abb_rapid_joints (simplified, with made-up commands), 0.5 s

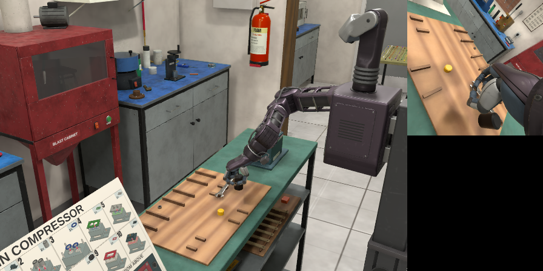R joints 77 17 -105 119 32 -73 83, 398 90 78, 0 0 -100, 86 52 0, 3, tips 14 27 90, 16 49 92, 5 38 54, -9 35 49, -18 34 44. Torso joints 735. Base. Camera -214 1130 775, 54 -75 -39, -81 -58 0
MoveAbsJ [76.6,16.8,-104.6,119.0,32.4,-73.0,83.4], v10, fine, tool0;
g_MoveTo 3.4;
Set_thumb [14.5,27.4,90.4];
Set_index [15.8,49.1,91.8];
Set_middle [5.1,37.8,53.8];
Set_ring [-8.7,34.5,48.8];
Set_little [-18.0,33.7,44.4];
Set_torso [735.2];
Set_base [0.0,0.0,0.0];

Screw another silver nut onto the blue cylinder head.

MoveAbsJ [90.4,33.4,-114.1,127.8,36.7,-72.2,97.9], v300, fine, tool0;
g_MoveTo 0.3;
Set_thumb [14.6,30.6,88.9];
Set_index [15.9,45.9,89.7];
Set_middle [5.1,37.8,53.7];
Set_ring [-8.9,34.7,48.6];
Set_little [-17.5,33.7,44.3];
